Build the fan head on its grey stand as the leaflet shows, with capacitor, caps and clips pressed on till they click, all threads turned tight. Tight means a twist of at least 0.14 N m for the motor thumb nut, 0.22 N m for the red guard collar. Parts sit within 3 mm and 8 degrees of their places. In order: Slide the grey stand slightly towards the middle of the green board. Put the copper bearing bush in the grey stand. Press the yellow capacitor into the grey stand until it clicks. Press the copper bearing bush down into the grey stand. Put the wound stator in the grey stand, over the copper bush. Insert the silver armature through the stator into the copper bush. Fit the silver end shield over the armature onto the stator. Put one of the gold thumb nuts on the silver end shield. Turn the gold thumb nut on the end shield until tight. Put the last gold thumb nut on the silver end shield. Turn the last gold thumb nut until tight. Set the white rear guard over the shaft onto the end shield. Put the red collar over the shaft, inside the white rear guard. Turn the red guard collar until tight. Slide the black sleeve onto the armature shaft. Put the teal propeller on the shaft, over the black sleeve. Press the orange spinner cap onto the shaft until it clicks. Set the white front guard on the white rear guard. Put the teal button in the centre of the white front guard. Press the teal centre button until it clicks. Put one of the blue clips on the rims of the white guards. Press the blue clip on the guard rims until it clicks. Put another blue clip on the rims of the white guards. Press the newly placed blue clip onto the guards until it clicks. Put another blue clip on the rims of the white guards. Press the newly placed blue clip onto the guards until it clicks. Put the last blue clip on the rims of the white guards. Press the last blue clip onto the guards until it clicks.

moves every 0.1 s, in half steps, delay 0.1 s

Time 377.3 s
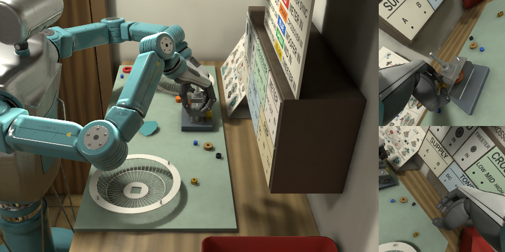C532 R510652516500600500597500523023t515528624i524566625m506566626e458639453 L513689602500600500409500541005t517467606i518438609m506455562e434649656

L499502498500490500500t501502500i500498500
L499502498500486500500t501503501i500497500
L500502500500462500500t500504500i499496500
L500500500500436500500m500500501
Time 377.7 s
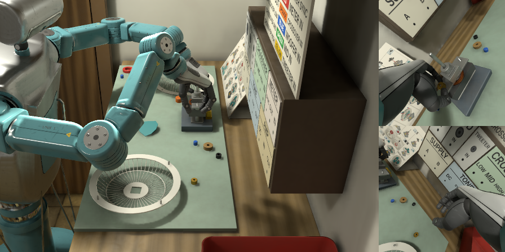C532 R510652516500600500597500523023t515528624i524566625m506566626e458640453 L513689602500600500404500527011t517471607i517435609m506455562e434649656

L498500501500424500500t500501499
L499500503500420500500
L500500500500420500500i500500499m500501502e537496463
L500500500500426500500
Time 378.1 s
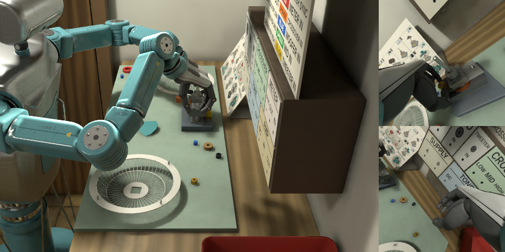C532 R510652516500600500597500523023t515528624i524566625m506566626e458639453 L512689602500600500405500470012t517472606i517433608m506456564e440650650

L500498500500454500500
L500500500500482500500m500500505
L500500500m500500506
Li500501500m500500506
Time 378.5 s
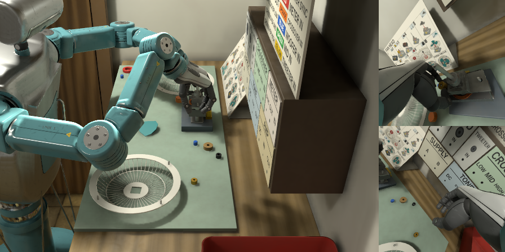C532 R510652516500600500597500523023t515528624i524566625m506566626e458639453 L512689602500600500413500451012t517472606i517433608m506457569e443650646

Lm500500505
hold
Lt500498500i500503500
L500500500500504500500t500495500i501505500
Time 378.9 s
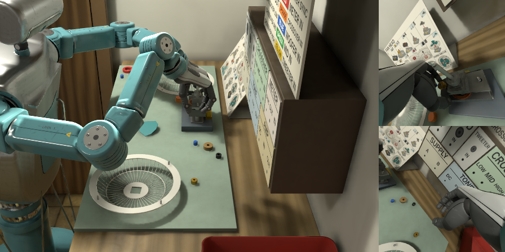C532 R510652516500600500597500523023t515528624i524566625m506566626e458639453 L512689602500600500413500451011t517471606i517435608m506457574e443650646

L500500500500508500500i501505500
L500500500500510500500i500501500
L500500500500510500500t500502500i500501499
L500500500500510500500t501493496i502510495m500500499
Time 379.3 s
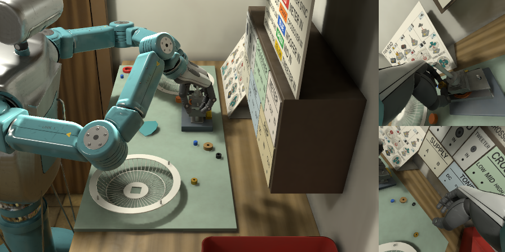C532 R510652516500600500597500523023t515528624i524566625m506566626e458639453 L512689602500600500410500457007t518468606i518437608m506457574e442650648

L500500500498512501500t502483490i504519488m500500497
L500500500498530501500t503476486i505524484
L499500498500550500500i505523484m500500497
L499500498501558497500t503475485i506525483m500500497
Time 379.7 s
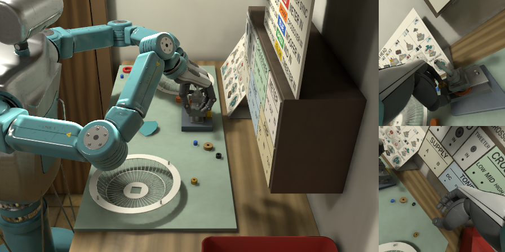C532 R510652516500600500597500523023t515528624i524566625m506566626e458639453 L512689603500600499403500477005t518467606i518438608m507457571e439650651

L499502498500560500500i506525482m500500497
L501502497500560500500t503476484m500500497
L501502497500560500500e483494515
L501502497500560500500m500500497
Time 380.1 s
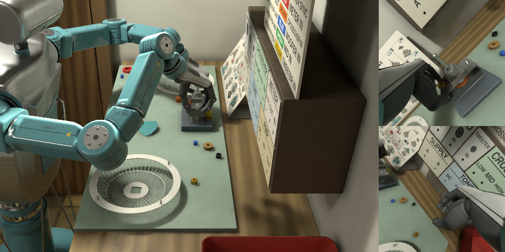C532 R510652516500600500597500523023t515528624i524566625m506566626e458639453 L513689603500600500402500520004t519467606i518438608m507456567e434649656

L500502496500556500500
L500502496500534500500
L498502496500514500500t502476484m500499498
hold
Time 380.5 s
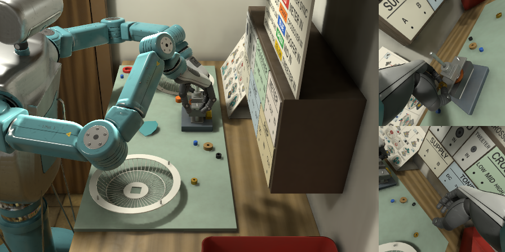C532 R510652516500600500597500523023t515528624i524566625m506566626e458639453 L513689603500600499411500545005t519467606i518438609m507456564e433649656

hold
L500500500500500500500
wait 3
L499500498500496500500t501479487i505523484
L498502496500492500500t500491495i502511495
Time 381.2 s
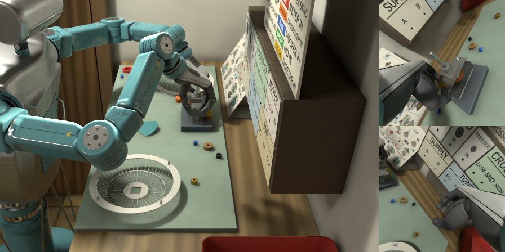C532 R510652516500600500597500523023t515528624i524566625m506566626e458639453 L513689603500600499411500545005t519467607i518438609m507455563e433649656

L498502496500492500500t500501500i500500501
L498502496501492502500i500499500
L499502498501490502500t501502500i500498500
L500502500500486500500t501502500i500498499
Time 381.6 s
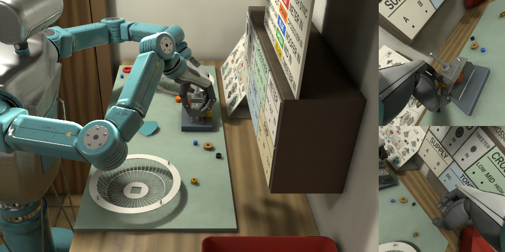C532 R510652516500600500597500523023t515528624i524566625m506566626e458639453 L513689602500600499408500539007t518468607i518437609m507455563e434649656

L500500500500462500500t500504501i499496499
L498500501500436500500t500503500
L500498500500424500500t499502500i500498500m500501504
L500500500500420500500m500500506
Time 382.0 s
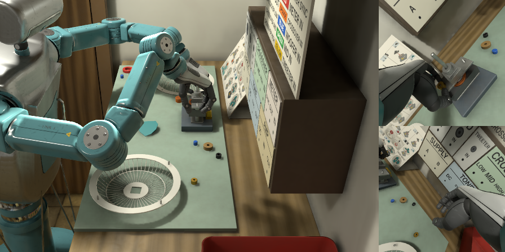C532 R510652516500600500597500523023t515528624i524566625m506566626e458639453 L512689602500600499400500507012t519472607i517433608m507456563e436650654

L500500500500420500500i500501500m500500506e537496463
L498500501500426500500t499500500m500500506
L498498501500452500500m500501505
hold
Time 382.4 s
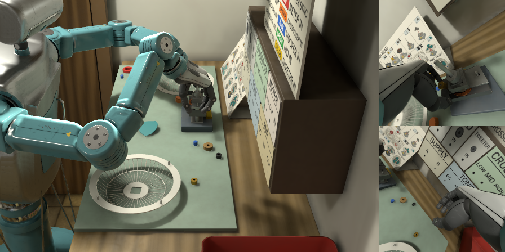C532 R510652516500600500597500523023t515528624i524566625m506566626e458639453 L512689602500600499411500454012t518472607i517434608m507456572e443650647

hold
hold
hold
L502502499500504500500t500495500i501506500
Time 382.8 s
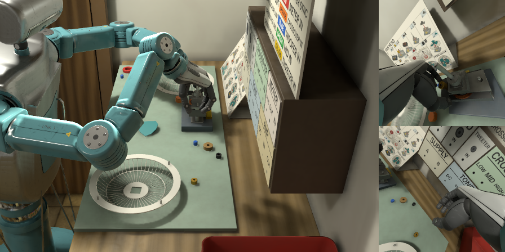C532 R510652516500600500597500523023t515528624i524566625m506566626e458639453 L512689602500600499413500451012t517472607i517434608m507457574e443650647

L500502500500508500500
L500500500500510500500i501506500
L500500500500510500500t500500499i500501499
L499500498500510500500t501493495i502510494m500500499
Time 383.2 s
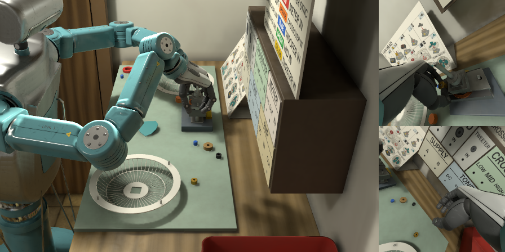C532 R510652516500600500597500523023t515528624i524566625m506566626e458639453 L513689602500600499410500457006t517469607i518438609m507457574e442650648

L499500498500512500500t502483490i504519488m500500497
L500500500500530500500t503477486i505524483
L499498498500548500500m500500497
L499500498500558500500t502476485i506526482m500500497
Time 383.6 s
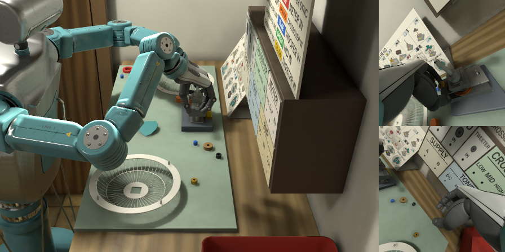C532 R510652516500600500597500523023t515528624i524566625m506566626e458639453 L512689603500600499403500476004t520467606i518439608m507457570e439650651

L500500496500560500500m500500497
L500500496499560498500i506526481m500500497
L500500496499560498500e482494518
L499502494500562500500t499476484m500500497
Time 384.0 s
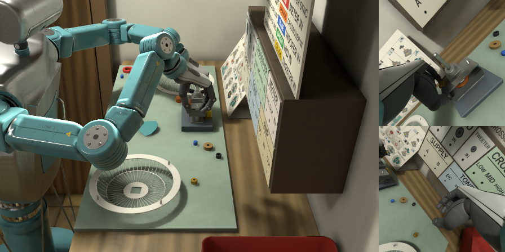C532 R510652516500600500597500523023t515528624i524566625m506566626e458639453 L513689603500600499402501519004t522467606i518439609m507457567e434649656

L499502494500558500500
L499500494500536500500
L496500493500514500500i506526480m500499498
hold
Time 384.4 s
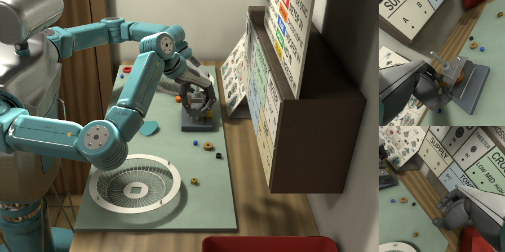C532 R510652516500600500597500523023t515528624i524566625m506566626e458640453 L513689603501600499410501544004t522467607i518439609m507456564e433649657

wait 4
L499500498500500500500
hold
Lt497476484i506526479m500499500
hold
L500500500500500500500
hold
hold
hold
L498500496500500500500t498483490i504520486
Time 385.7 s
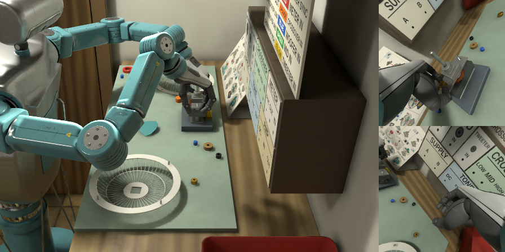C532 R510652516500600500597500523023t515528624i524566625m506566626e458640453 L513689603501600500410501543005t522467607i518439609m507455563e433649657

L497502495500496500500t499495498i502507497
L497502495498494501500t500501500i500499500
L497502495498494501500t500502500
L498502496500492500500t500502500i499498500
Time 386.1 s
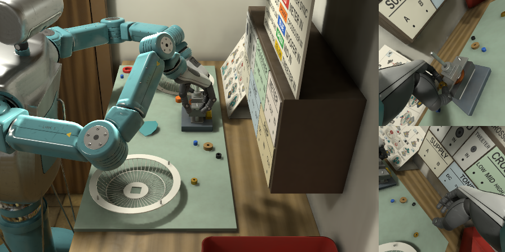C532 R510652516500600500597500523023t515528624i524566625m506566626e458640453 L513689602501600499408501539007t522468607i518437610m507455563e433650657

L497500499500486500500t500502500i499498500
L498500501501462502500t499505500i499495499m500501502
L499500503501438502500t498503500m500501506
L500500500500426500500t497501500i500497499
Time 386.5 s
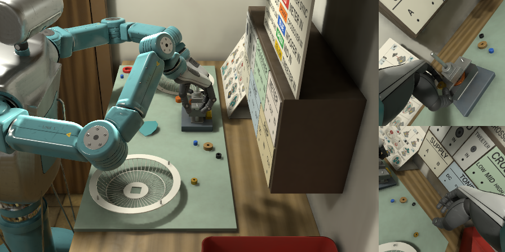C532 R510652516500600500597500523023t515528624i524566625m506566626e458640453 L512689603500600499401500514013t521473607i517433609m507456566e435650655

L499500498499422498500i500500499m500500506
L498500501500420500500i500501499m500500505e536498466
L498500501500426500500t499500500m500500504
L500498500500454500500i500501500
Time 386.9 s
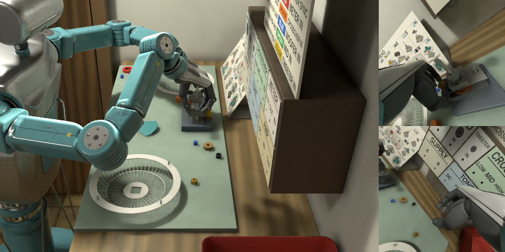C532 R510652516500600500597500523023t515528624i524566625m506566626e458640453 L512689603501600499409500459012t518472607i517433608m507456573e442650649

Lm500500502
L500500500500498500500
hold
hold
hold
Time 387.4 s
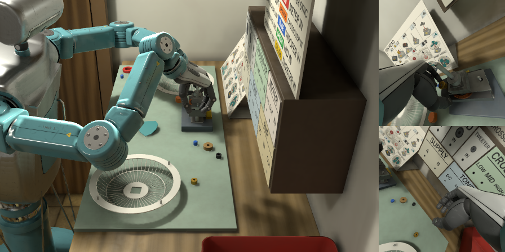C532 R510652516500600500597500523023t515528624i524566625m506566626e458640453 L512689602501600499412500452012t518472607i517434608m507456574e443650647

Lt500498500i501503500
Lt500495500i501505500
Li501505500
Li500501500
Lt500502499i500501499
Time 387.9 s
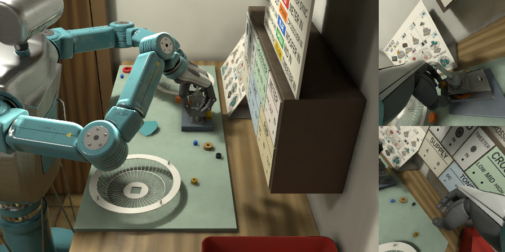C532 R510652516500600500597500523023t515528624i524566625m506566626e458640453 L512689602501600499412500452007t518469607i518437608m507456574e443650647

Lt500493495i501510494m500500498
Lt502483490i504519489m500500497
Lt503477486i505523484m500500497
L499500498500502500500m500500497
L500500500500510500500t503476485i506525483m500500497
L500500500500520500500m500500497
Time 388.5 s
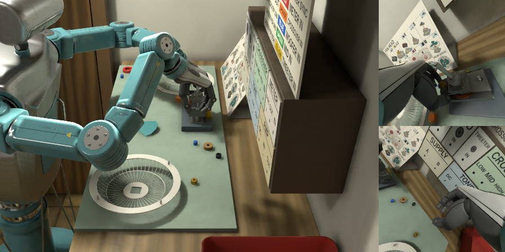C532 R510652516500600500597500523023t515528624i524566625m506566626e458640453 L512689603501600499411500453005t518467606i518438608m507456570e442650648

L500502500500526500500m500500497
L499502498500526500500
L501502497500526500500m500500497
L501502497500528500500
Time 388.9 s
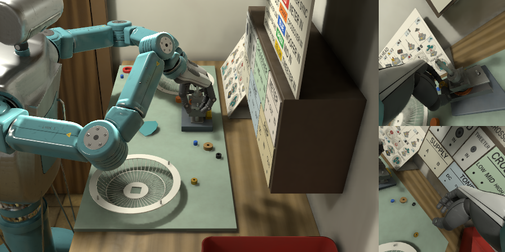C532 R510652516500600500597500523023t515528624i524566625m506566626e458640453 L512689603501600499405501470004t521467606i518438608m507456567e439650651

L500502496500528500500m500500497
L500502496500528500500
L502502495500528500500
L502502495500526500500t498477484m500499499
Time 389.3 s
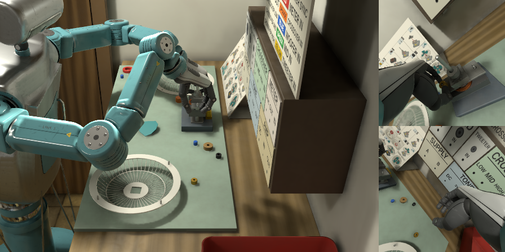C532 R510652516500600500597500523023t515528624i524566625m506566626e458640453 L512689603501600499401501489004t523466606i518438608m507456564e437650654

L499502494500520500500
L499502494500514500500e496494505
L499502494500512500500
L499502494500512500500
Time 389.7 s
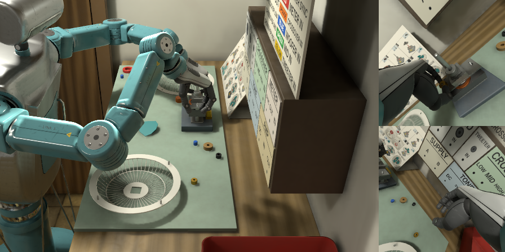C532 R510652516500600500597500523023t515528624i524566625m506566626e458640453 L513689603501600499400501500005t523466606i518438609m507455563e435649655

L499502494500512500500
L499502494498512501500
L499502494498512501500t496477484i506525480
L499502494501512502500
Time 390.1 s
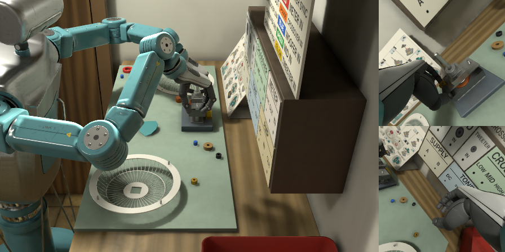C532 R510652516500600500597500523023t515528624i524566625m506566626e458640453 L513689603501600499400501507005t523466606i518438609m507455563e434649656

L499502494501510502500
L499502494500510500500
L499502494500512500500
L499502494500514500500
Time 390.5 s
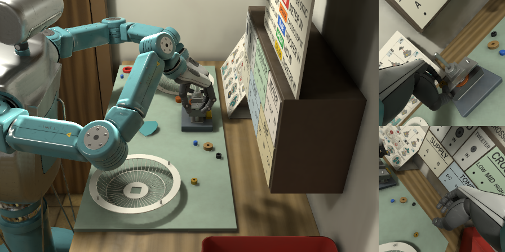C532 R510652516500600500597500523023t515528624i524566625m506566626e458640453 L513689603501600499401501513005t523466606i518438609m507455563e434649656

L498502492500520500500
L498502492500524500500
L498502492500520500500
L498502492500516500500t495477484
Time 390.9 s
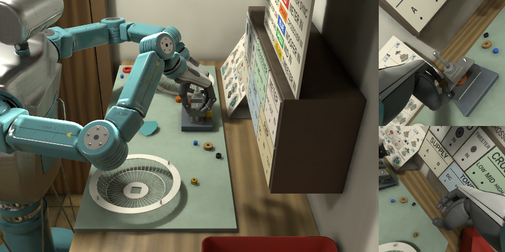C532 R510652516500600500597500523023t515528624i524566625m506566626e458640453 L513689603501600499403501525005t523466606i518438609m507455563e433649657

L498502492500514500500
L499500498500496500500
hold
hold
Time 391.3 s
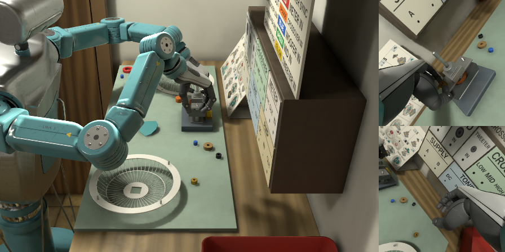C532 R510652516500600500597500523023t515528624i524566625m506566626e458640453 L513688603501600499403501526005t523466606i518438609m507455563e433650657

hold
hold
L500500500500512500500t495477484i506526479
L500500500500524500500
L500500500500530500500
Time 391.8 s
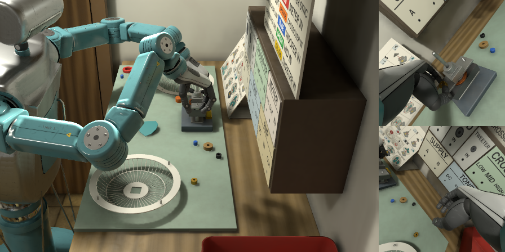C532 R510652516500600500597500523023t515528624i524566625m506566626e458640453 L513688603501600499405501531005t523466607i518438609m507455563e433650657

L499500498500530500500
hold
L499500498499508498500
L500500500500500500500t493477484
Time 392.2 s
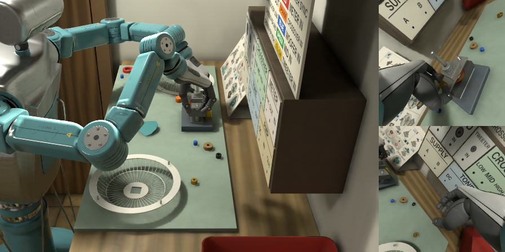C532 R510652516500600500597500523023t515528624i524566625m506566626e458640453 L513688603501600499410501544005t523466607i518438609m507455563e433650657

hold
hold
hold
hold
Lt496478486i505524482
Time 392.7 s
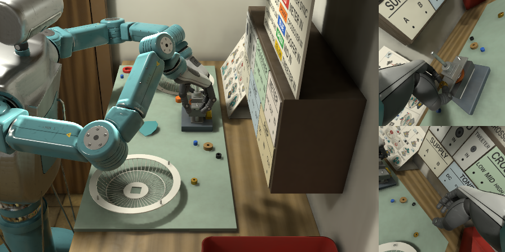C532 R510652516500600500597500523023t515528624i524566625m506566626e458640453 L513688603501600499410501543005t523466607i518438609m507455563e433650657

Lt497490494i503513493
Lt500501500i500501500
Li500499500
Lt499502500i499498500
Lt499502500i499498500
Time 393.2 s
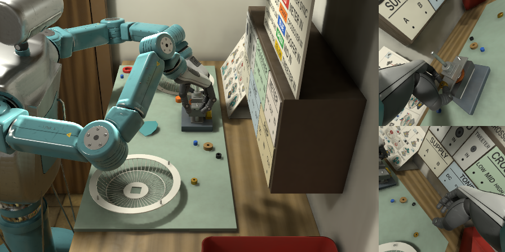C532 R510652516500600500597500523023t515528624i524566625m506566626e458640453 L513688603501600499410501544008t523468607i518436609m507455563e433650657

Lt499504500i499496499
Lt498504500m500501505
Lt497502500i500498499m500501506
Lt496501500m500500506
Li500501500m499500506
